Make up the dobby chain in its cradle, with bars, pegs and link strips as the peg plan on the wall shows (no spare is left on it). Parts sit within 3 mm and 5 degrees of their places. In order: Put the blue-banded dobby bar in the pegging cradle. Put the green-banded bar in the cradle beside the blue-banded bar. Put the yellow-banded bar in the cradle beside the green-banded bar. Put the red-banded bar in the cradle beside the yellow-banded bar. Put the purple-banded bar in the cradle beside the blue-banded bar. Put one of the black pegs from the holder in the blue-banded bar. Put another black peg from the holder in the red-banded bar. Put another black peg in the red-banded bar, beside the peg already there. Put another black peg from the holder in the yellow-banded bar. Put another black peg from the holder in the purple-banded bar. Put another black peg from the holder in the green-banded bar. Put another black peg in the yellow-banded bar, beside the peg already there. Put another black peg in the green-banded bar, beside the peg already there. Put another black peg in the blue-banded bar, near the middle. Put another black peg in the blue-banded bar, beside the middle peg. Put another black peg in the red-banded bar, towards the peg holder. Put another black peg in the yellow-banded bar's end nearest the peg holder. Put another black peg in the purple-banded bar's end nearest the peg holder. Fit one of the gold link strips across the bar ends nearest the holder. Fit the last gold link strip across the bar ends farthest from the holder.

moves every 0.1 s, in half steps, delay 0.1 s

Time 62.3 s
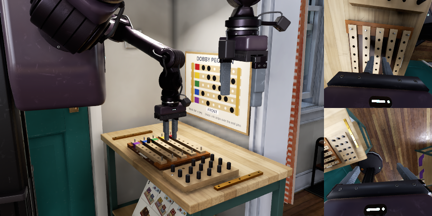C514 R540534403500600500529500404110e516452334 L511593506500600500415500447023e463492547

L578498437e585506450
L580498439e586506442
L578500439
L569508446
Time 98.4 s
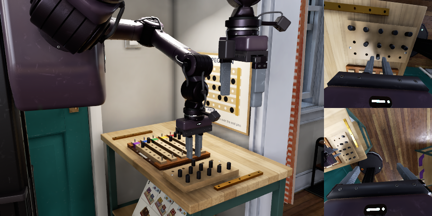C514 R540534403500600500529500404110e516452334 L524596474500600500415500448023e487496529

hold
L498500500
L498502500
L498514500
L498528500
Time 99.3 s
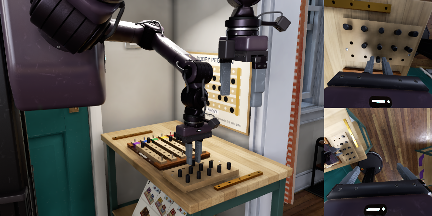C514 R540534403500600500529500404110e516452334 L524602474500600500415500448023e487500528

hold
L498498500500500498483
hold
L498500500
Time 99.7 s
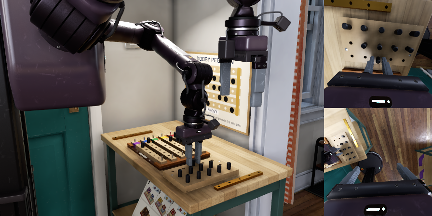C514 R540534403500600500529500404110e516452334 L524602474501600500415501448023e487500528

hold
hold
hold
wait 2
L496478500
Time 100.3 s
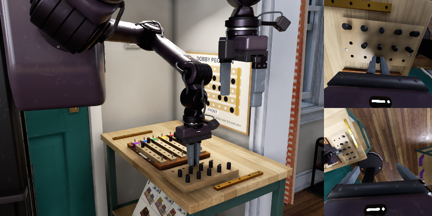C514 R540534403500600500529500404110e516452334 L524602474501600500415501448012e487500528

L496456502
L493446511
L486448523
L476466542
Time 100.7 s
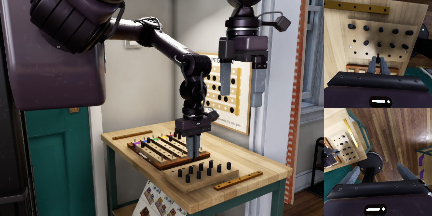C514 R540534403500600500529500404110e516452334 L524593475501600500415501448012e484494532

L468488561
L460498579
L454500588
L451500590e421490549
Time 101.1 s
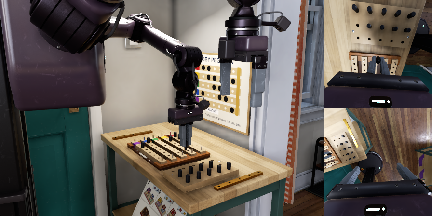C514 R540534403500600500529500404110e516452334 L516590490501600500415501448012e469492543

L453500590e420490541
L456498586e418494535
L459500578e427500525
L468508561e446498515
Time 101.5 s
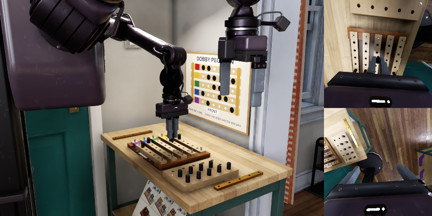C514 R540534403500600500529500404110e516452334 L506590510501600500415501448012e450491551

L476516544e465504509
L488522525
L495528510
L498518500
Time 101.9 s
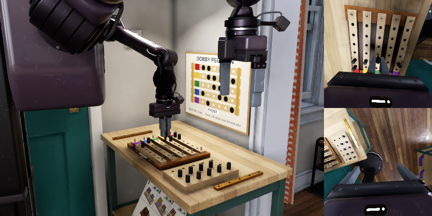C514 R540534403500600500529500404110e516452334 L502595518501600500415501448012e445492552

hold
hold
hold
hold
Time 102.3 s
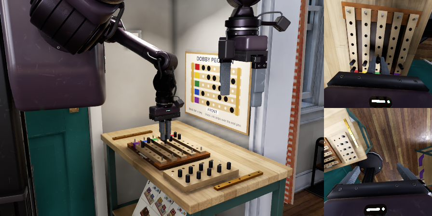C514 R540534403500600500529500404110e516452334 L502597518501600500415501448012e445492552

hold
hold
L500498496
hold
hold
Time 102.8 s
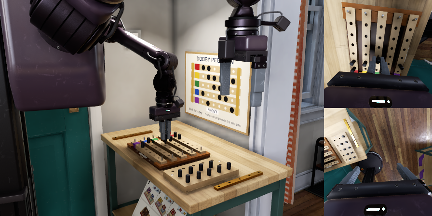C514 R540534403500600500529500404110e516452334 L502596518501600500415501448012e446492552

hold
L498504500
L498510500
L498512498
L498512498
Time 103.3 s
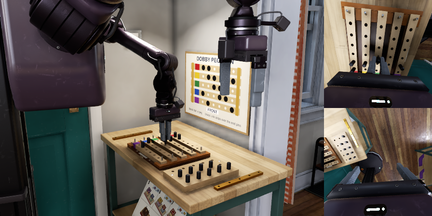C514 R540534403500600500529500404110e516452334 L502598518501600500415501448012e447493552

L498516500
L498516500
L498510498
hold
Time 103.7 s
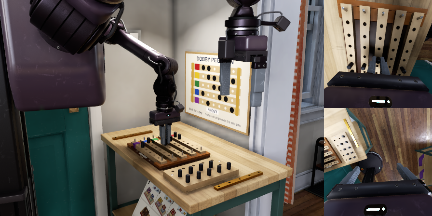C514 R540534403500600500529500404110e516452334 L502601518501600500415501448012e447494552

hold
L498500498500500500511
hold
hold
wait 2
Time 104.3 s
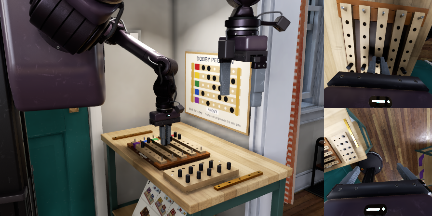C514 R540534403500600500529500404110e516452334 L502602518501600500415501448018e448494552

hold
L498488498
L498466498
L505458490
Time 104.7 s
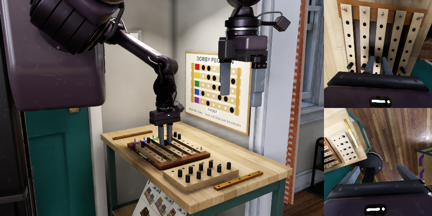C514 R540534403500600500529500404110e516452334 L502598518501600500415501448023e446493552

L512466479
L528478460
L541490444
L551498428
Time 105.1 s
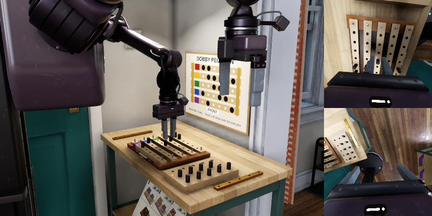C514 R540534403500600500529500404110e516452334 L508593510501600500415501448023e455492550

L558500419e596498459
L560498415
L560496413
L560498413
